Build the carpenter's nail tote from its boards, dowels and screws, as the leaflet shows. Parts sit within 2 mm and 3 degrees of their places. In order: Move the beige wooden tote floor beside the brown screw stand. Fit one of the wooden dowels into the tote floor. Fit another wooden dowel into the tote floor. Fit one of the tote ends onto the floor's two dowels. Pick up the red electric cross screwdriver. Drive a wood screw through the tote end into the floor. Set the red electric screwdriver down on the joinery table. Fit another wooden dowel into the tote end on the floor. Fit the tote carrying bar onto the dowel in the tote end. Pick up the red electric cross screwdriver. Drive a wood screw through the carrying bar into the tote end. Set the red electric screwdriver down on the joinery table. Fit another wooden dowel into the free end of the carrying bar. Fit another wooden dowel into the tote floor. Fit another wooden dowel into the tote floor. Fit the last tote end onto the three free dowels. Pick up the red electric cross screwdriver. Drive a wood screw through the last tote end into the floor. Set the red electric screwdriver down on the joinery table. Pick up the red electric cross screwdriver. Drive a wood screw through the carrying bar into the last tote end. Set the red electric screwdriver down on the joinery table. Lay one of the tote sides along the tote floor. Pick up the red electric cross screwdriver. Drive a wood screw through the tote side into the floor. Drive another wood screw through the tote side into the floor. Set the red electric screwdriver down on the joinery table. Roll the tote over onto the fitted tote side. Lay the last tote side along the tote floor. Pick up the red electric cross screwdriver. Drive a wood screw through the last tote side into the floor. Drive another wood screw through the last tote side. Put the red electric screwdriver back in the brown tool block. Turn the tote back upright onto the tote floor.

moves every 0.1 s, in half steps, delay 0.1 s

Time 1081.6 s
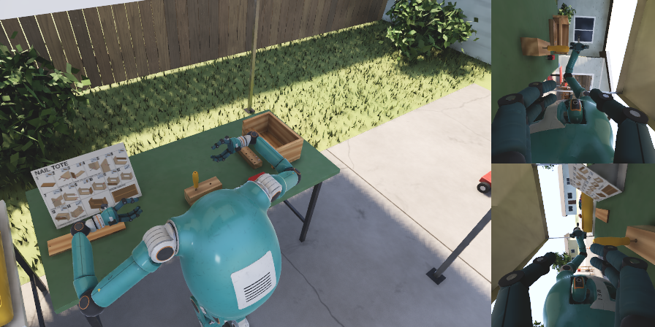C542 R472769566418500443499600500051t500465646i512533647m488534647e571791549 L393779484581501558501400500050t500534645i512467646m488467646e376795384

hold
hold
hold
L484506497502502513500t500504500i500496500m500496500
L468512497506504525500t500512500i500488500m500488500
L458516495507504532500t500520500i500480500m500480500
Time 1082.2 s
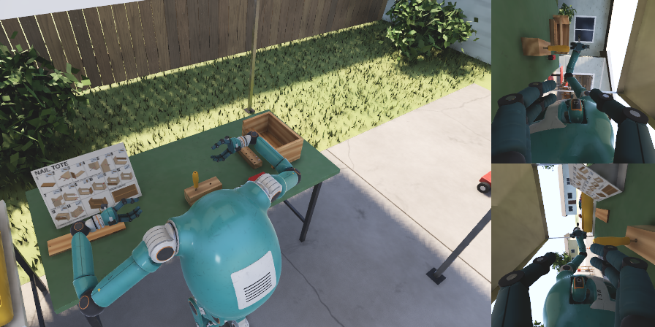C542 R472769566418500443499600500051t500465646i512533647m488534647e572791549 L391780484582505558507400499054t500536645i512465646m488465646e374793385

L456518495506506534500t500525500i500475500m500475500
L456516495508506536500i500481500m500481500
L456516495508506536500
L457518493506504536500
L457518493506504536500
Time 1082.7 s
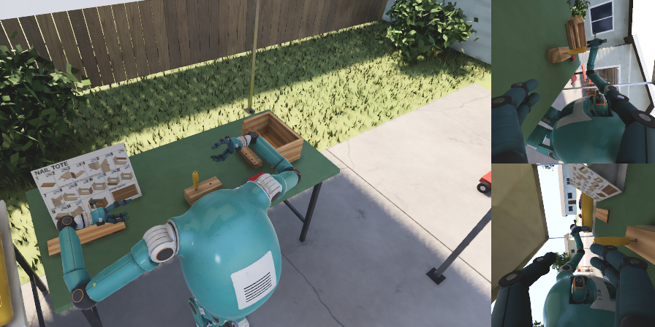C542 R472769566418500443499600500051t500465646i512533647m488534647e572791549 L379785482579528554538408491106t500562646i512439647m488439647e369787388

L458518495506508536500
L456518495506512536500
L456518495504514533500
L456518495504514533500
L458518495504514533500
